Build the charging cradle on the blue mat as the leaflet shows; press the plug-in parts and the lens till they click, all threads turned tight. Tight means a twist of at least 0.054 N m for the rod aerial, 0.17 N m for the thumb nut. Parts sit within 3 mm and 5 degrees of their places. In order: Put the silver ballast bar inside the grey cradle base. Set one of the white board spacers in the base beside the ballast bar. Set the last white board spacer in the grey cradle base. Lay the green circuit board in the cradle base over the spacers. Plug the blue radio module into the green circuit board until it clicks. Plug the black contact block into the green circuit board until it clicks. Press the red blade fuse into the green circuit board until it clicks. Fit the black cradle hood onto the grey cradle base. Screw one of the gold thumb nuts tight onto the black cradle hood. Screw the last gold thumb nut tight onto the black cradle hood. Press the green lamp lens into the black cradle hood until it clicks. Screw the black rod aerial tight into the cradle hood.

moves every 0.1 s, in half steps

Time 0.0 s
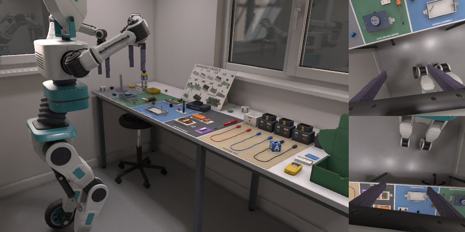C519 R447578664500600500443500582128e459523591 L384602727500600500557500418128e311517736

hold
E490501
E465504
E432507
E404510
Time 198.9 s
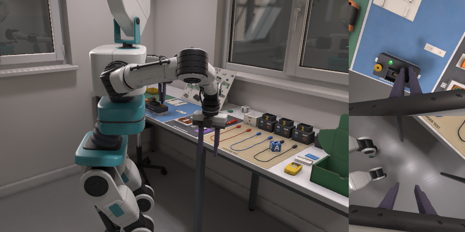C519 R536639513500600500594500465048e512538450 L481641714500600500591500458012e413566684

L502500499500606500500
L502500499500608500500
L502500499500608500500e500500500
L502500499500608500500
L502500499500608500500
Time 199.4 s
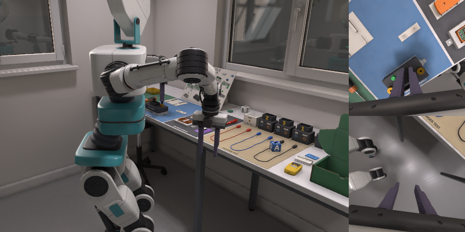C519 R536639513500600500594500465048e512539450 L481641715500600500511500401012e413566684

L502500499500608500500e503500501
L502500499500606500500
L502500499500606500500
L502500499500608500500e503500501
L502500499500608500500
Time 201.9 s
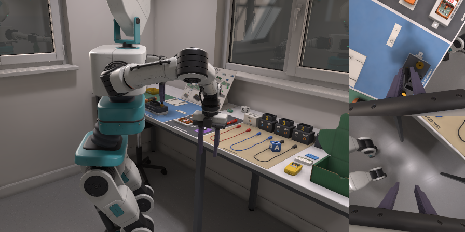C519 R536639513500600500594500465048e512538450 L482641714500600500485500401021e413565684

L500500500500398500500
L498500501500398500500
L498500501500398500500e500502500
L500500500500398500500
L500500500500400500500e500504500
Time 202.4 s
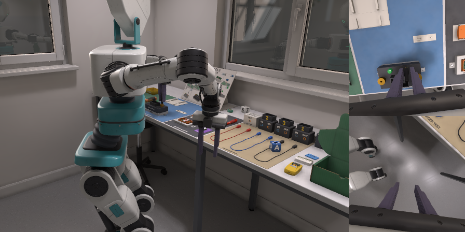C519 R536639513500600500594500465048e512539449 L481641715500600500573500432021e413566684

L500500500500400500500
L502500499500398500500e502508499
L502500499500398500500
L500500500500398500500
L498500501500398500500
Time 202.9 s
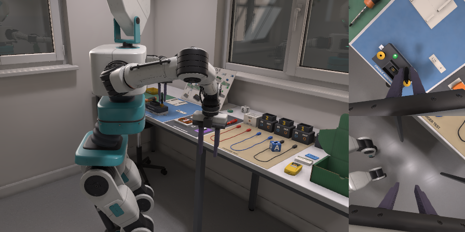C519 R536639513500600500594500465048e512538450 L481641715500600500598500522021e413566684

L500500500499404498479e497504499
L500500500500436500500
L500500500500470500500
hold
hold
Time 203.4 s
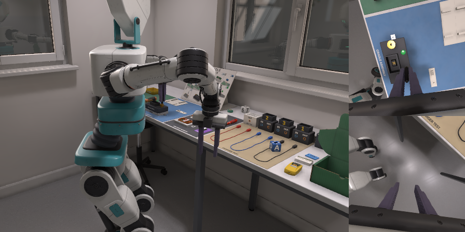C519 R536639513500600500594500465048e512539449 L481641714500600500581500559012e413567684

hold
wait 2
L500500500500542500500
L500500500500582500500e500500500
L500500500500596500500
L500500500500598500500
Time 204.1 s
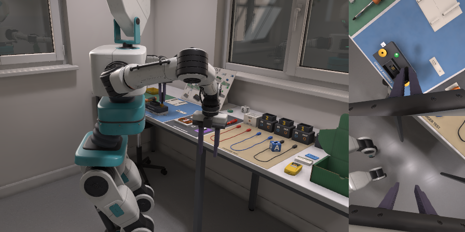C519 R536639513500600500594500465048e512539449 L481641714500600500599500513012e413566684

L500500500500598500500e503502501
L502500499500598500500
L502500499500598500500
L502500499500598500500e503498501
L502500499500598500500
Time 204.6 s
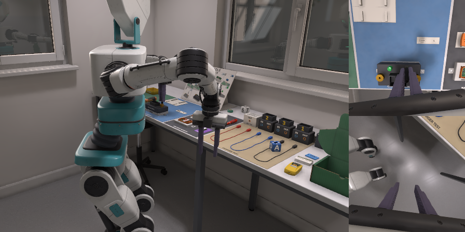C519 R536639513500600500594500465048e512538450 L481641715500600500569500428012e413566684

L502500499500598500500
L502500499500598500500e503502501
L502500499500594500500
L502500499500576500500
L502500499500560500500
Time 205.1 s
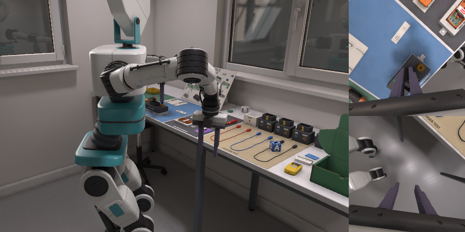C519 R536639513500600500594500465048e512538450 L481641715500600500490500400012e413565684

L502500499500554500500
L502500499500550500500e500502500
L500500500500496500500
hold
hold
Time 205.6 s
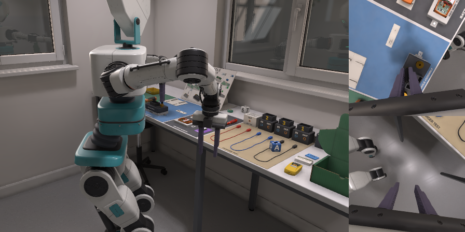C519 R536639513500600500594500465048e512539449 L482641715500600500472500404012e413565684

hold
hold
L498500501500542500500
L498500501500588500500
L498500501500604500500
L502500499500606500500e500498500
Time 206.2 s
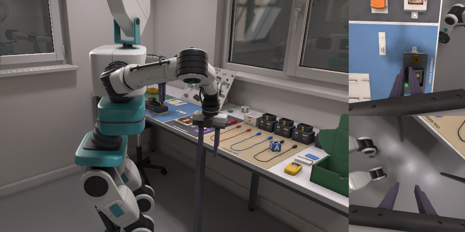C519 R536639513500600500594500465048e512539449 L481641715500600500428500430013e413564684

L502500499500608500500
L502500499500600500510e500500500
L500500500500562500508
hold
hold
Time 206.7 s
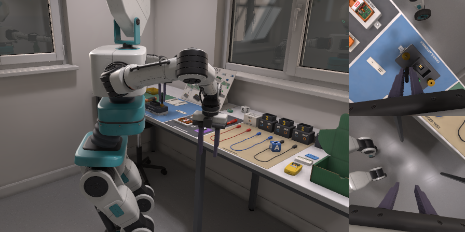C519 R536639513500600500594500465048e512539449 L481641715500600500400500491021e413564684

L500496500
L500472500
L500442500
L500410500e500500500
L509396500e513502505
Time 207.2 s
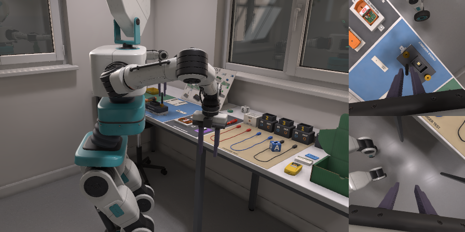C519 R536639513500600500594500465048e512539449 L481629715500600500400500491021e413563684

L547422507
L589460513
L612496516
L612516516
L586520512
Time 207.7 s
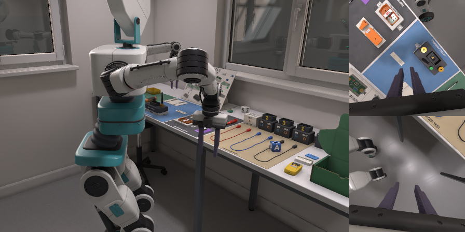C519 R536639513500600500594500465048e512538450 L504619718499600499400499491021e435560690

L559514509
L531508506
hold
hold
hold
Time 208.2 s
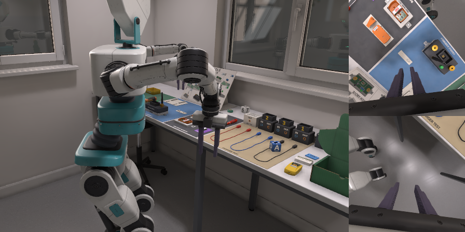C519 R536639513500600500594500465048e512538450 L512621719500600500400500491021e443559690

hold
hold
hold
hold
hold
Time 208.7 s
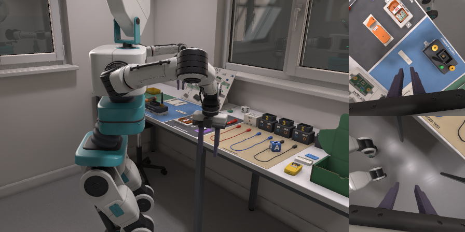C519 R536639513500600500594500465048e512538450 L512621719500600500400500491021e443559690

hold
hold
hold
hold
hold
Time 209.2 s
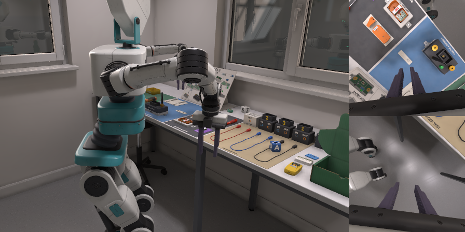C519 R536639513500600500594500465048e512538450 L512621719500600500400500491021e443559690

done
